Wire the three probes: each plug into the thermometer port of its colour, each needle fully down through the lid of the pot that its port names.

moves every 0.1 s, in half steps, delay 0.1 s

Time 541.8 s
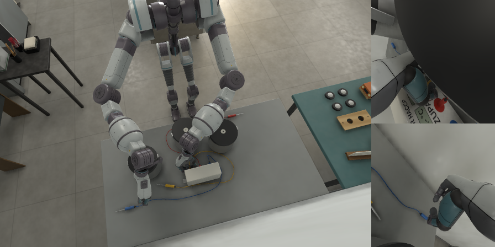C565 R426789282461591487522495403009t524537633i526579635m509555593e376746409 L491823322547580462588458521000t524456632i528429635m509446587e554756434

L504496481
L507496478m500500496
L507496478
hold
L507498484498500498500m500498498
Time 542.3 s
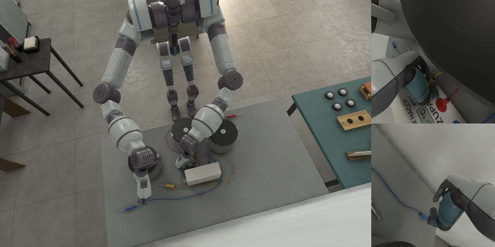C565 R426788282461591486522495403009t524537633i526579635m509555593e376746409 L491823320547580463588458520000t527456632i527430635m509446580e552755433

hold
hold
Rt500498500i499502500 Lt500483492i503516491
L505498487t500494497i501506497
Rt500498500i500502500 Lt499500500i499500500m500501500
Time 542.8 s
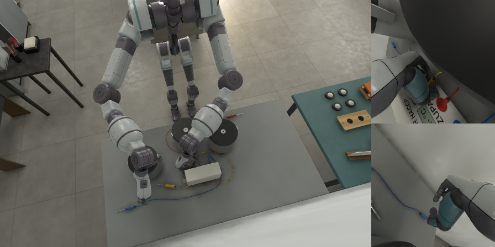C565 R426788282461591486522495403010t524537633i526579635m509555593e376746409 L491823320547580462588458520000t527456632i528430635m509444578e552755433

Ri500501500 Lt499501500i499499500
Lt499501500i499499500
Lt500501500
Lt499502500i499497500
Lt499507501i499491500m500500505
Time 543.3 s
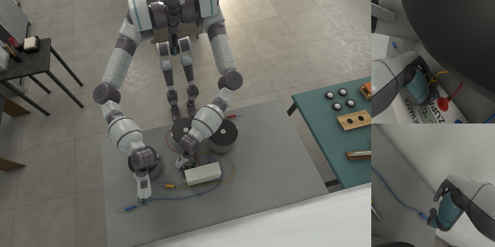C565 R426789282461591486522495403012t524535633i526581635m509555593e376746409 L491822319547579461588458520002t527459632i527428635m508445578e552755433

Lt498509501i499491500m500501507
Lt498505501m500500513
L505502495t498500500i500499500m500499512
L505502497t499498500m500498511
L504500499m500498509
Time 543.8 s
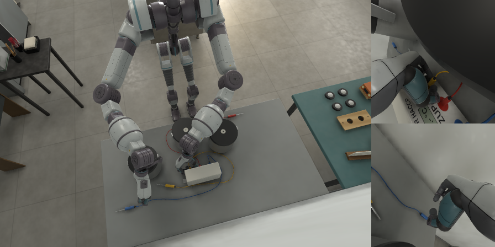C565 R426789282461591486522495403012t524535633i526581635m509555593e376746409 L491822319546579461589458520013t525466633i526419635m508446591e552755433

L500498500m500498507
L498492502
L495480503m500499503
L493466506
L494450511m500501498
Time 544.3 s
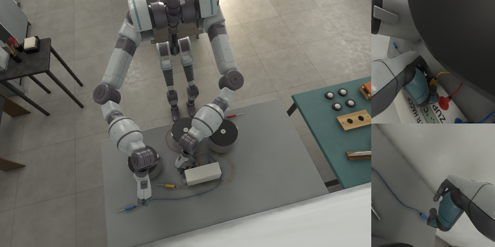C565 R426789281461591487522495403012t524535633i526581635m509555593e376746409 L490820320547579462588458521012t525465633i526419635m508444600e553755433

L499438516m500501497e526472496
L511424522500496500500m500501497e539468500
L518414527498492500500m500501497e548466504
L528410533497488503500m500501497
L533410540495482503500m500501497
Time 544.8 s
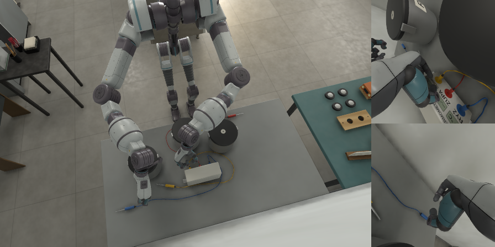C565 R426789282461591487522495403012t524535633i526581635m509555593e376746409 L492802325548579462588458524012t525465633i526420635m508445596e560748433

L541418546492476502500m500500498
L546432553492472502500
L552450562491468504500
R502500502 L558462567489464504500
R509502504500502500500 L561472573488462503500e569502542
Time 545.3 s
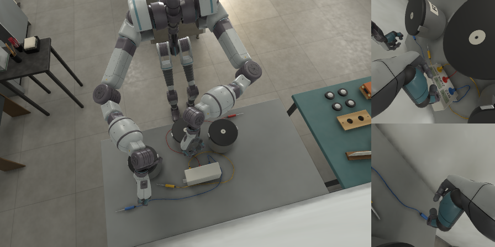C565 R426789282461591487522495403012t524535633i526581635m509555593e376746409 L503784338553578467581464546012t525465633i526420635m508446593e576745439

R518504508500504500500 L561474575488460503500
R534512515500508500500 L559476575489460504500
R550520524502510500500 L558484578489460504500
R564526531502514498500 L560490579488462503500
R573526533502516498500e539516492 L561496583486462503500
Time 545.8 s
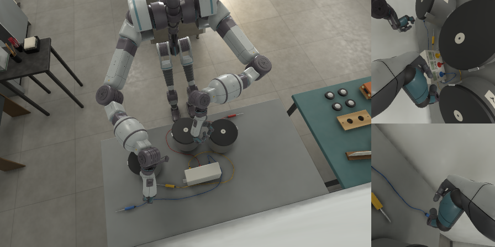C565 R434792285461592489516495401012t524535633i526581635m509555593e379748409 L518779358560577478562473574012t525465633i526420635m508446593e592747450

R571530534502514498500e539516492 L559500585486460503500
R564532529502512500500e540516493 L560502587488460503500
R551536526500510500500e536520498 L559500585488460503500e542510550
R543542521500508500500e533522501 L557502586488462503500e540510553
R539544518502506500500e529522502 L559508583488462503500e538514553
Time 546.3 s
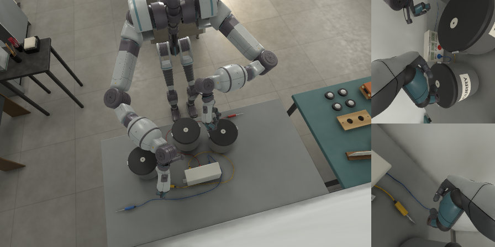C565 R449799293462592494506496400012t524535633i526581635m509555593e389753407 L532778378562577488538484591012t525465633i526420635m508446593e605751463

R536546517502506500500e529522502 L561518583489462504500e535520556
R532542516e525520503 L562528579489460504500e533524558
R529532512500504500500e521514502 L562536577488462503500e530524563
R521524510 L561546575490462502500e529524565
R511516506 L562552570490464502500e529524567
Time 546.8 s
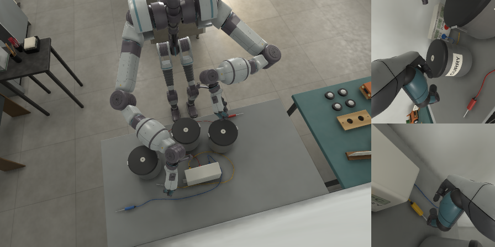C565 R457809297462592496501497400012t524535633i526581635m509555593e396757408 L547783398561579499508496600012t525465633i526420635m508446593e614756479

R504506501 L558556559490468502500e524522564
L551566546492474502500e519524559
R500500500 L541572530494480501500e513522550
L535574519496486499500e507520541
L523568509498492498500e502518530
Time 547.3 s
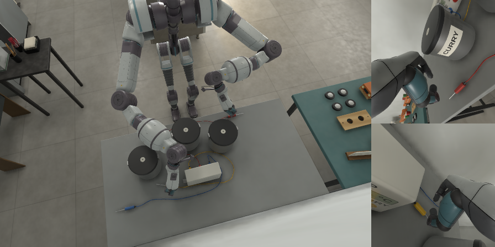C565 R459811298462592497500497400012t524535633i526581635m509555593e397758408 L561800413558581508481504598012t525465633i526420635m508446593e621762495

L515556505500494500500
L509540502
L502524502
L500510500
hold
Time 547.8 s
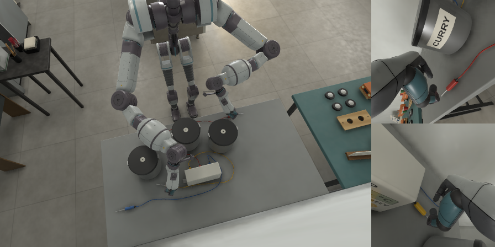C565 R459811298462592497500497400012t524535633i526581635m509555593e397758408 L564810414558581510477504597012t525465633i526420635m508446593e621765500

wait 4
R498500502
hold
hold
hold
R500512500
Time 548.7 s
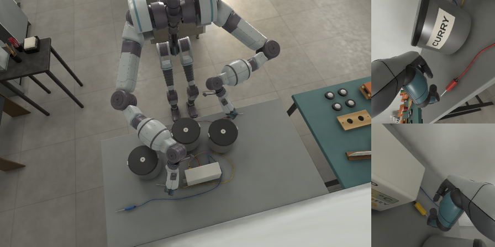C565 R459811298462593497500497400012t524535633i526581635m509555593e397758408 L564810414558581510478504597012t525465633i526420635m508446593e621765500

R502528502
R504548501
R506558501
R504560501
R502554502
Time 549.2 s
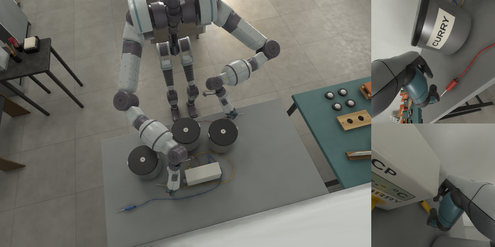C565 R459821298462593497500497400012t524535633i526581635m509555593e399762409 L564810414558581510478504597012t525465633i526420635m508446593e621765500

R502540500
R500528500
R500520500
R498516502500502498500
hold
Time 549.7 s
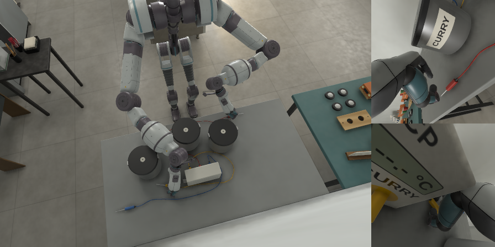C565 R460828298462593496500496400012t524535633i526581635m509555593e401765410 L564810414558581510478504597012t525465633i526420635m508446593e621765500

hold
Rt501499501
hold
Ri500500502
Rt501499502 L500506498
L498520500
L497540503
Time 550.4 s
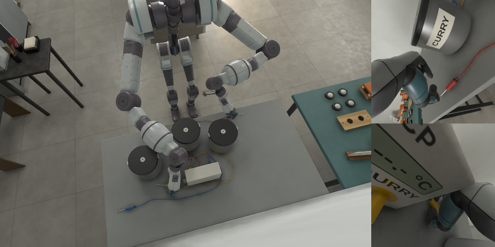C565 R460828298463593496499496400012t524535633i526581635m509555593e401766411 L564811415558581510478504597012t525465633i526420635m508446593e621765500

L497560505500502500500
Rt502498502i500501502 L497566503e495518513
L497564503e494516510
L498550500e495512505
L500540500
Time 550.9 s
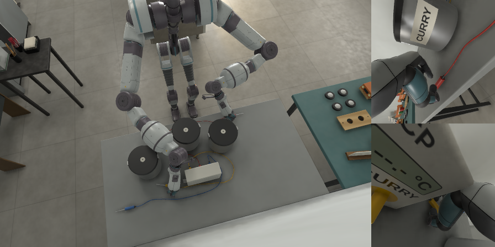C565 R460828298463593496499496400012t524536633i526581635m509555593e401765411 L563824416558581510478504598012t525465633i526420635m508446593e619770503

L500528498
Rt502497501 L499518496
L499512496
hold
hold
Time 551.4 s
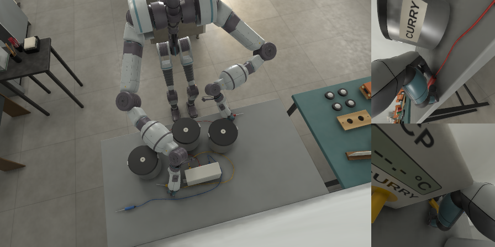C565 R460828298463593496499496400013t524535633i526581635m509555593e401766410 L563830416558581509478504598012t523465633i526420635m508446593e618772503

Rt500502500i500497500 Lt501497501i500503501
Rt500504500i501495500 Lt501496501i500504501
Li500504501
Ri501495500 Lt501497500i501505500
Ri500496501 Li501505500
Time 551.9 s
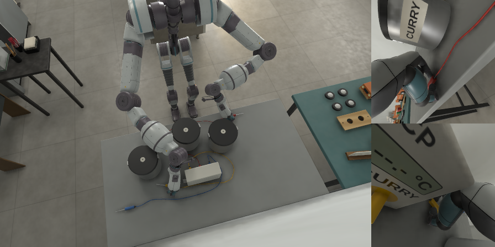C565 R460828298463593496499496400008t524538633i526578635m509555593e401766411 L563830416558581509478505597007t523461633i526422635m508446593e618772503

Rt500501501i500496501 Lt501498500i501505500
Rt500502500i500496501 Lt501497500i501505500
Rt500503500 Li501505500
R498516500t500504500i500496501 Lt500497500
Rt501501500i500499500 Lt500500499i500502499
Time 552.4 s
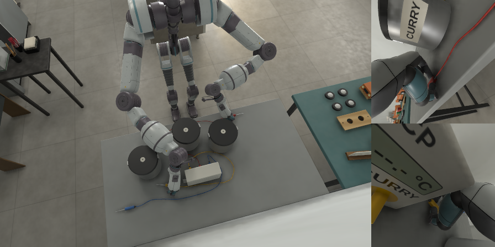C565 R460828298463593496499496400003t524541633i527574634m509555593e401766411 L563830416558581509478505597002t524458633i527425635m508446593e618772503

Rt501505498i501495498m500500497 Lt501495497i501506497m500500497
R498516502t502509496i502491496m500499496 Lt502491495i502510495m500501496
R498512502t502510495i502490496m500500496 L500506502t502490496i502511496m500500496
R498508502t502510496m500500496 L500502502m500500496
R500500502m500500496 L500494500m500500496
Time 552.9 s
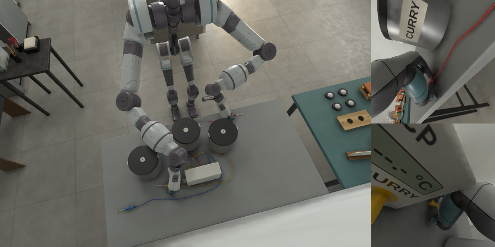C565 R460828298463593496499496400001t524542632i527573633m509554589e401766411 L563830416558581509478505597000t524457632i527426634m508446589e618772503

R500486502m500500496e495486495 L502480500t502489496i502511496m500500496
R498466500t502511495i501489496m500500496 L502462500498500500500t501490496i501510496m500500496
R496442499t502510496i501491497m500500496 L500448498497500505500t501494498i501506498m500500496
R492430502502500498500t502509497i501492497m500500496 L496446499497498513500t501495498i501504498m500500496
R488420501501500496500t502505498i501496498m500500496 L495446497494498522500m501500496e519474512
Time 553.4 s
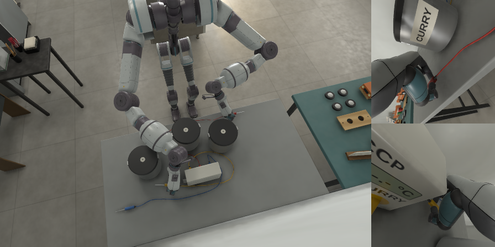C565 R459820298463593497500496400001t524542633i527572635m509554582e399763409 L563822416556582508478505597000t524457633i527427635m508446582e619770504

R486410501500500490500i501495498m500501497 L494452493490496529500m500499497e525472521
R495406505501500484500t501505498i501496498 L494456491489496533500
R506400511501502475500t501506497i501495497e463472498 L494458491488496537500i501505498m500499499
R524398515500502469500t501507497i501493497e469474499 L494458493486496540500
R535402521499502466500t501508496i501492496e472482502 L494460493486494540500t501493497i501506497
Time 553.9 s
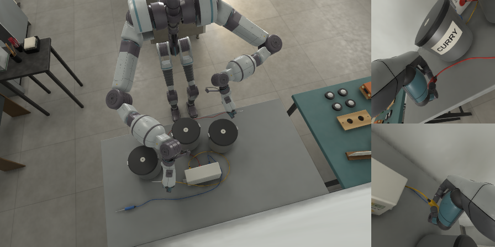C565 R459799299474596496499496400002t524542633i527572635m509555578e390756408 L560811414535594503474507596001t524457633i527427635m509445579e625763509

R545410527500502461500t502510496i502491496 L494464493486494540500t501492496i501508496
R548416531500502461500t502511495i502490495 L494460491486496540500t501493497i500507497
R553428536499502459500i502489495 L494462491486496540500i501508496
R560444540499502459500t502512495 L494464491488496537500t502491496i502509496
R563452544499502459500 L494468493489496533500t502490495i502510495
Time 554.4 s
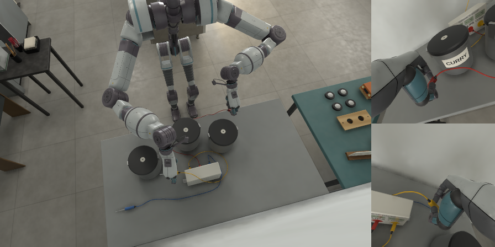C565 R472775307509599495496495400001t524542633i527572635m509555578e385755410 L557800411499600491466508594001t524457633i527427635m509444578e631756520

R565458547499502459500e495528513 L495474495489496527500t502491496i502509495
R566460549499502459500e495530515 L497484497492498520500t501492497i501508496
R566462549499502459500 L500492498497500513500t501496498i500504498
R568464551499500459500
R571470554499500459500
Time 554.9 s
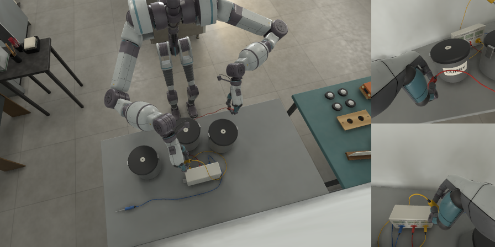C565 R490763319543590493492496400001t523542633i527572635m509555578e384763413 L555795409481597485463507593001t524457633i527427635m509444578e634752528

R572476558499502459500 Lt501495498
R573478564499502459500
R576482569499502459500e520560535
R577484571497500460500t503511495
R579484571497500460500t503510496i501491495
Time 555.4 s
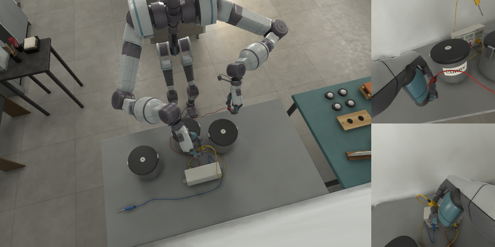C565 R509756335571570491490498401001t523542633i527572635m509555578e388776420 L555795409481597485463507593001t524458633i527427635m509444578e634752528

R576490569498502462500t503509497i501492496
R574492570499502466500t503510496i502491496
R568498569500500471500t502509496i501492496e544560542
R564502568499500478500t502510495i502491495e543550540
R559508563499500484500t502506497i501494497e541546538
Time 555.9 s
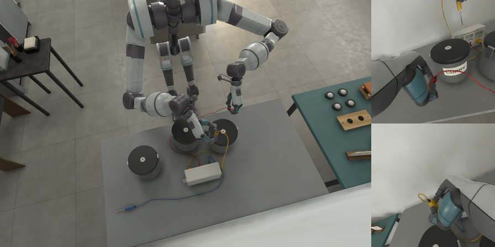C565 R528753352588547490489500401001t524542633i527572635m509555578e399793431 L555795409481597485463507593001t524458633i527427635m509444578e634752528

R555510564499500486500t502505498i501495498e541544540
R547518555500500490500
R539520549500500492500
R528524537
R520526526
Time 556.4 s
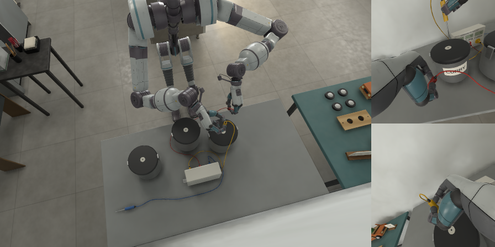C565 R540756366592538489488500401002t524542633i527572635m509555578e408803440 L555795409481597485463507593001t524458633i527427635m509444578e634752528

R512524516500500498500
R506518509
R503510505
hold
R500500500
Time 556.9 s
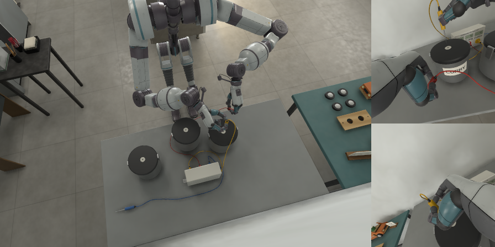C565 R542760369592537489488500401002t524542633i527572635m509555578e410807445 L555795409481597485463507593001t524458633i527427635m509444578e634752528

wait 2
R498504500498500500500t501509496i501492496m500500501
R496510501494500499500t502511495i502490495
R494518501493500497500i502489495
R494522501493500497500
R496522501e486506513
